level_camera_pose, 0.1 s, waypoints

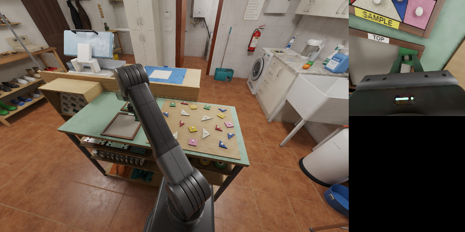R -273 636 695, 0 100 0, 99 0 14, 29. Base. Head 11 42. Camera 666, 0 67 74, 100 0 0
R432659424500600500599500514029 B500500500 E500500

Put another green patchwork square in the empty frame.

R434652425500600500599500514029 B500499500 E498500
